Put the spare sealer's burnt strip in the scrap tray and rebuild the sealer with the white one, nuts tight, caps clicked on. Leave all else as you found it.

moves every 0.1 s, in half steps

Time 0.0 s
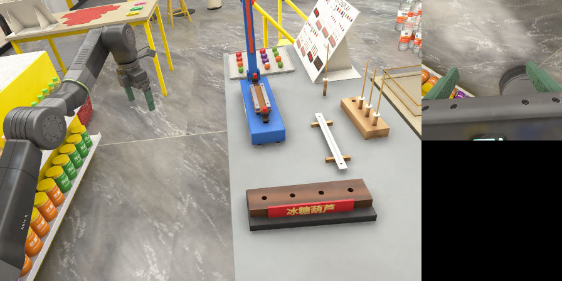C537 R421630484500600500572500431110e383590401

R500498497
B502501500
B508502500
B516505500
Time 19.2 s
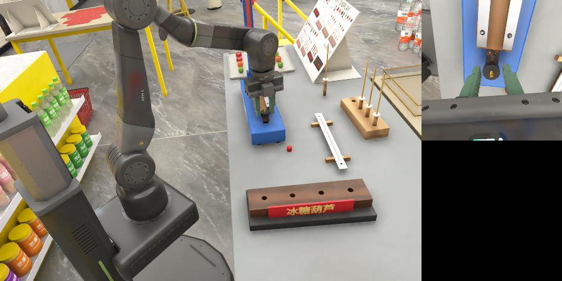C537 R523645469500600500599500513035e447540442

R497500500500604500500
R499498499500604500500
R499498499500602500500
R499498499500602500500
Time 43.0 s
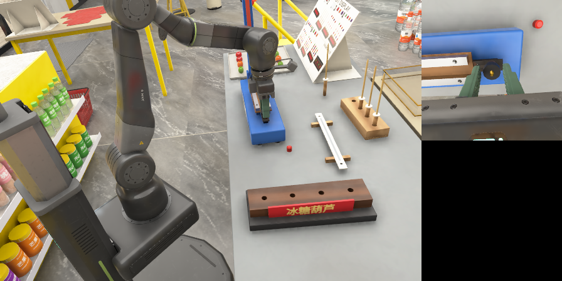C537 R523644469500600499505499400036e446540442

R500498500501602499500
R499498499500604500500
R499500499500604500500
R497500500500602500500
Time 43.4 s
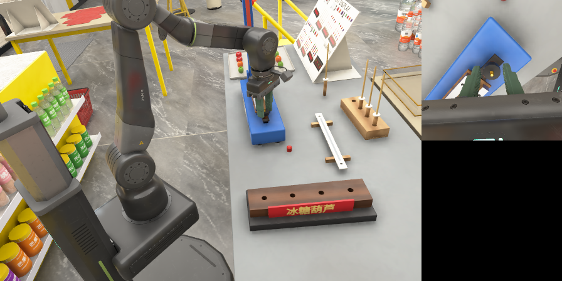C537 R523644469500600500427500432036e446540442

R499500501500602500500
R500500500500604500500
R499500499501596499500
R499498499501584499500
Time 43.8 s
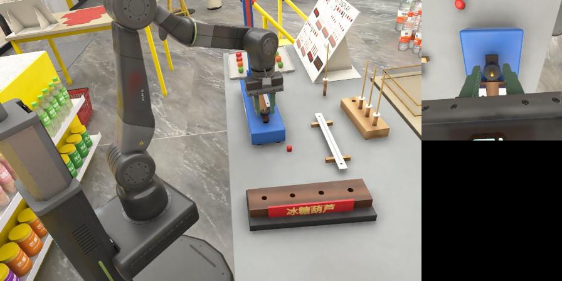C537 R523644469500600500400500498036e446540442

R497498500500560500500
R499498499500528500500
hold
hold
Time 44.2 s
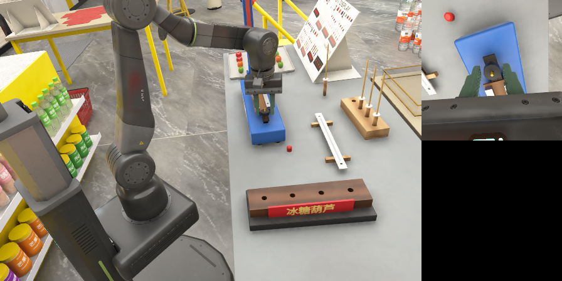C537 R523644469500600500402500518036e446540442

R499500501
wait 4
R497500500500500500465
hold
hold
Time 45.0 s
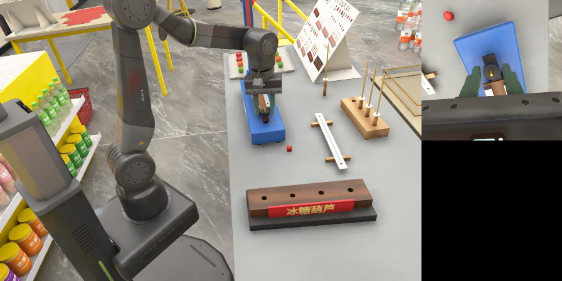C537 R523644469500600500402500518036e446540442

hold
hold
hold
R499498499500484500500
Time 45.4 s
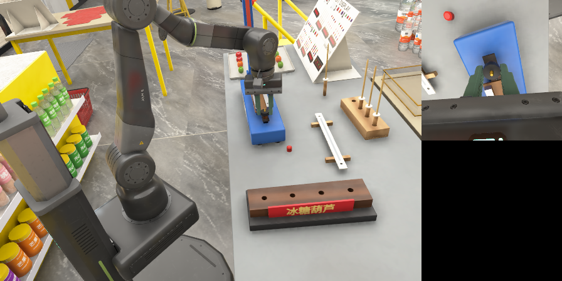C537 R523644469500600500402500518027e446540442

R499498499500454500500
R499498499500428500500
R499498499500410500500
R500498500500400500500
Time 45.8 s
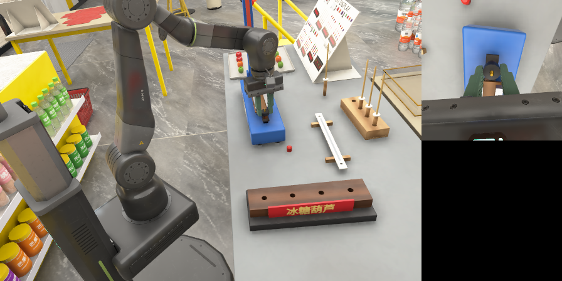C537 R523644469500600500405500470027e446540442

R500498500500396500500
R500498500500396500500
R500498500500398500500
R500498500500398500500
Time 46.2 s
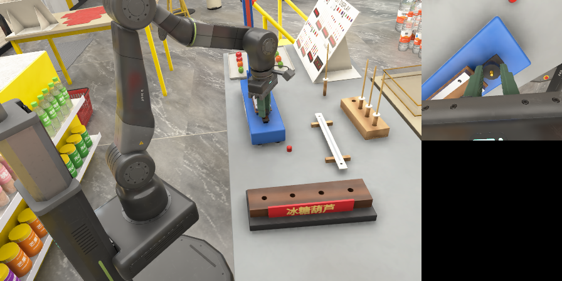C537 R522644469500600500453500412027e446540442

R500498500500396500500
R501498501500396500500
R501498501500396500500
R501498501500396500500
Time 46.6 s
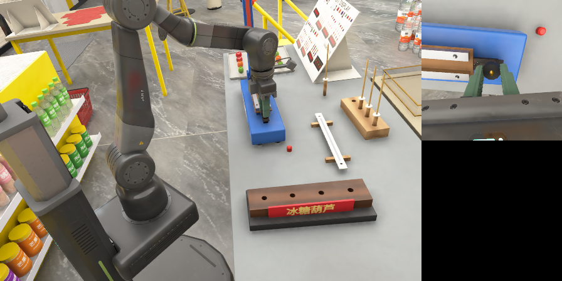C537 R522644469500600500529500404027e446540442

R501498501500398500500
R501498501501398499500
R500498503501396499500
R500498503501396499500
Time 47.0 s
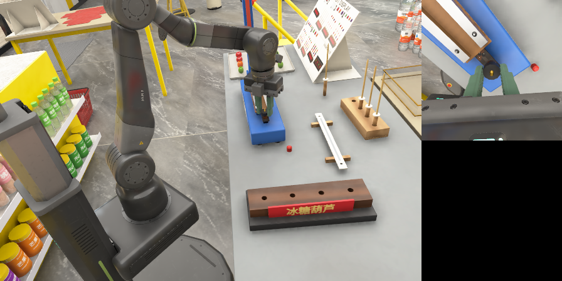C537 R522644468500600500588500452027e446540442

R500498503500396500500
R500498503500396500500
R500498503501398499500
R500498503503398500500
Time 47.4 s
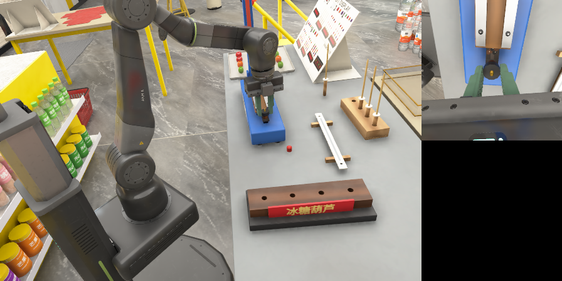C537 R523644468500600499596500527027e446540442

R500498503501396501500
R497498503500396500500
R497498503500396500500
R497498503500396500500
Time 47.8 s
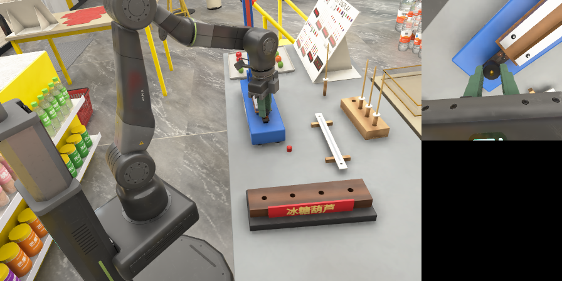C537 R523644469500600500558500582026e446540442

R499496501500398500500
R499496501501404501500
R497494500501416501500
R497496500501442499500
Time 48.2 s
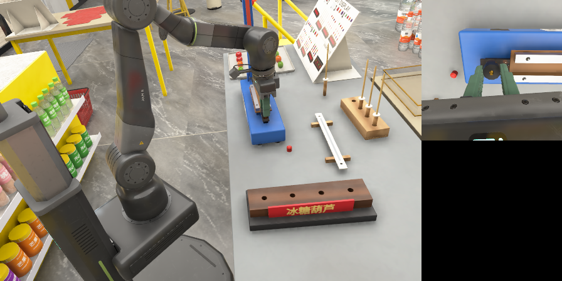C537 R523644469499600500481500598026e446540442

R497498500501474499500
R499500501500492500500
hold
hold
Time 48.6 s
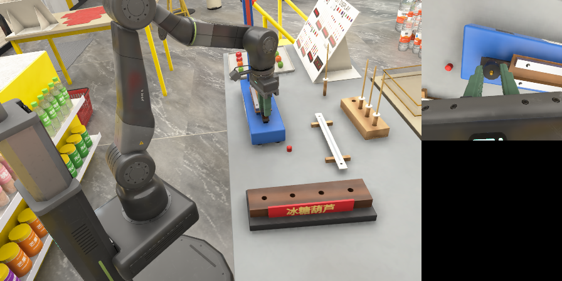C537 R523643469500600500469500595026e446540442

R497486500
R497470500
R497458500
R501456499500504500500
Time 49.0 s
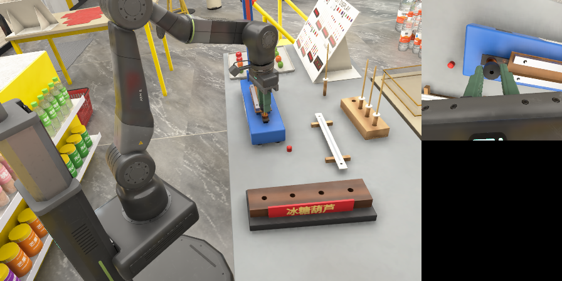C537 R523638469500600500469500595026e444540440

R516466488500514500500
R533484479500530500500
R548504471500560500500
R557520468500586500500
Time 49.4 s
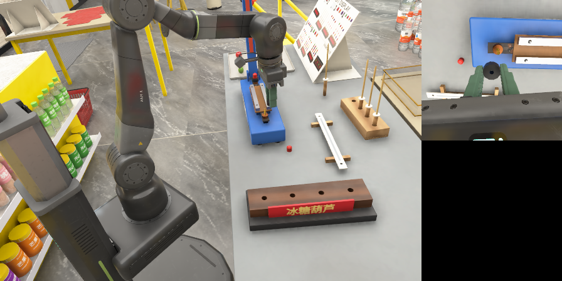C537 R529634465500600500494500600026e448540440

R555536467500600500500
R551546468500604500500
R546552474499604499500
R537560477499604499500
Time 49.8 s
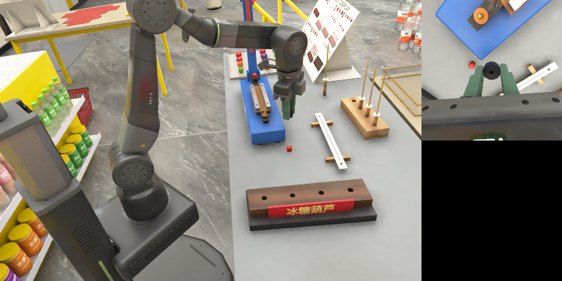C537 R541644458499600500565500576026e460545442

R529566480499604499500
R522568485500600500500
R512564492500580500500
R504558496499554499500
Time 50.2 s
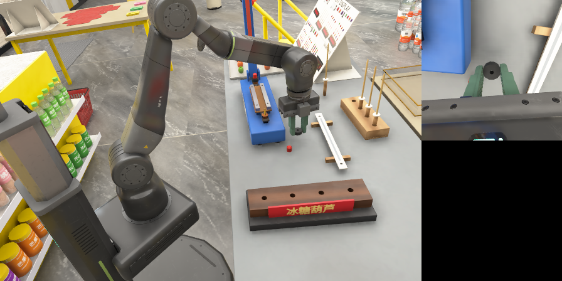C537 R546659455499600500599501515026e470550444

R501540499500528497500
R499524499501510499500
hold
R497502500
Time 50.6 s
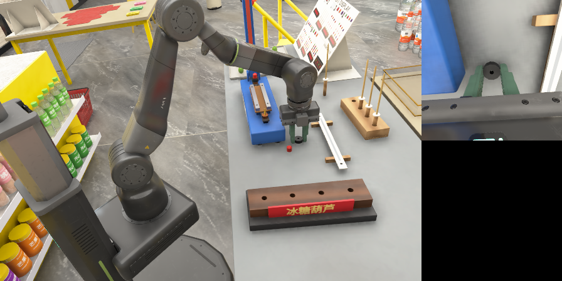C537 R547665455500600500600500502026e473552445

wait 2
R499500501500500500511
hold
R497500500
hold
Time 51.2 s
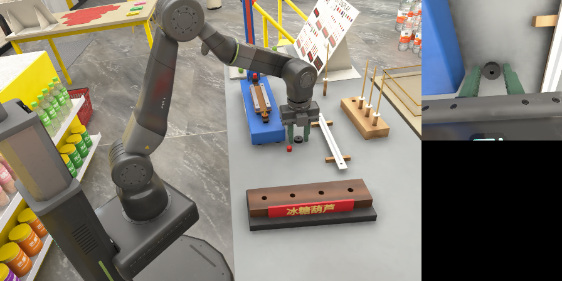C537 R547666455500600500600500502038e473552445

hold
hold
R497490500
R497476500
R496450502
